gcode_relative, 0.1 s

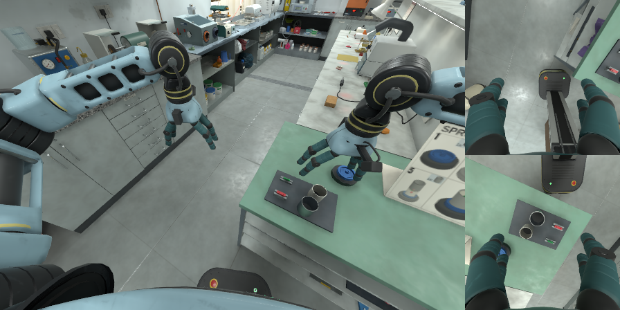R 394 -211 249, 0 0 -100, 0 100 0, 112, tips 19 -66 131, 19 66 131, -19 66 131, -19 -66 131. L 449 169 258, 0 0 -100, 0 -100 0, 112, tips 19 66 131, 19 -66 131, -19 -66 131, -19 66 131. Base. Camera 129 9 578, 65 8 -76, 12 -99 0

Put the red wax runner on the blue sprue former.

T1 G91 G1 X0.4 Y0.1 Z-0.1
T2 G91 G1 X0.4 Y0.1 Z-0.2
